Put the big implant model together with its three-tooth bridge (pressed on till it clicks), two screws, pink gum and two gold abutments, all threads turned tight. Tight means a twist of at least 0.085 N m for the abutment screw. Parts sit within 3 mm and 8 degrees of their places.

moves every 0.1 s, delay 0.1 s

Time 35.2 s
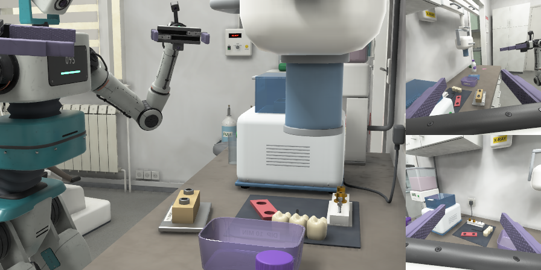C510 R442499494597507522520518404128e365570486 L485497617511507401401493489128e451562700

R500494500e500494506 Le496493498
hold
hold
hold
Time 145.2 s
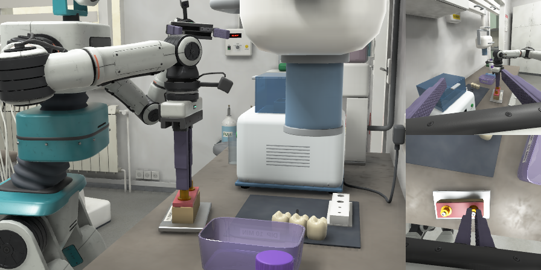C510 R490572507500600500465500406009e429514464 L500495632528507404404493472128e452558707

R500501500500552500500
R500501500500552500500
R500501500500552500500e499497499
R500501500500552500500
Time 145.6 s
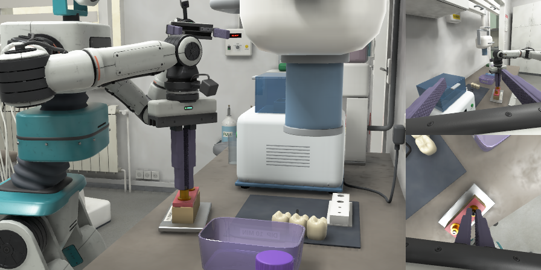C510 R490572507500600500408500460009e429514464 L500495632528507404404493472128e452558707

R500501500500553500500
R500501500500552500500
R500501500500545500500
R500501500500537500500
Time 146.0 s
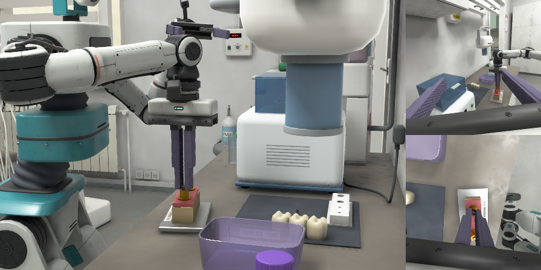C510 R490573507500600500407500537009e429514464 L500495632528507404404493472128e452558707

R500501500500522500500
hold
R500501500500501500500
hold
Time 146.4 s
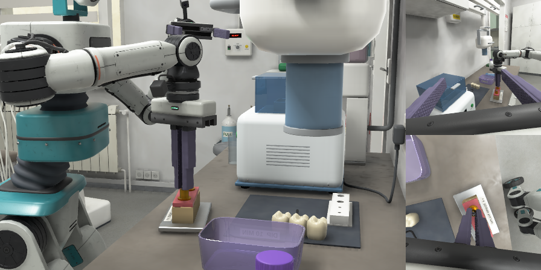C510 R490573507500600500420500561009e429514464 L500495632528507404404493472128e452558707

R500501500500500500510
hold
hold
hold
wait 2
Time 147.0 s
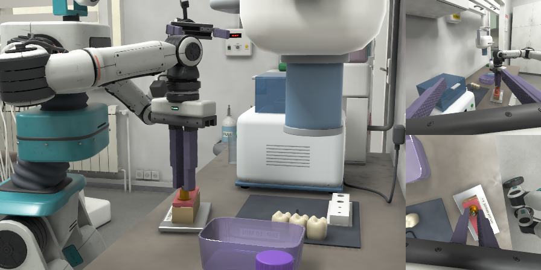C510 R490573507500600500421500561019e429514464 L500495632528507404404493472128e452558707

R500499500500498500500
R500499500500486500500
R500500500500472500500
R500500500500460500500
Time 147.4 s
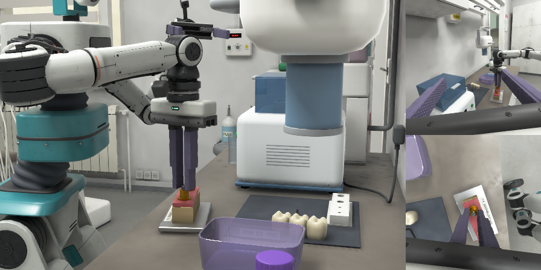C510 R490573507500600500415500553019e429514464 L500495632528507404404493472128e452558707

R500500500500452500500e497497498
R500500500500448500500
R500500500500448500500
R500500500500448500500
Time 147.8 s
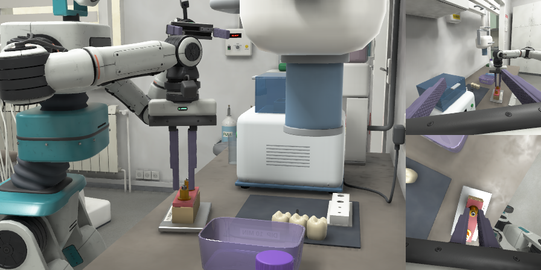C510 R490573507500600500401500486019e429513464 L500495632528507404404493472128e452558707

R500500500500448500500
R500500500500448500500
R500500500500448500500
R500500500500448500500
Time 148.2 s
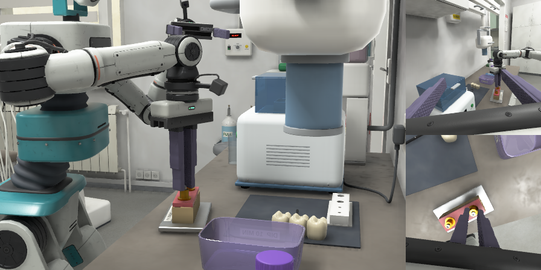C510 R490573507500600500441500419019e429514464 L500495632528507404404493472128e452558707

R500500499500448500500e500496500
R500500499500448500500
R500500500500448500500
R500500501500447500500
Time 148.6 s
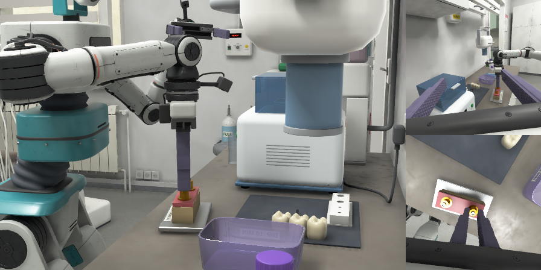C510 R490573507500600500516500401019e428513464 L500495632528507404404493472128e452558707

R500500500500447500500
R500500500500448500500
R500500500500448501500
R500500500500448501500
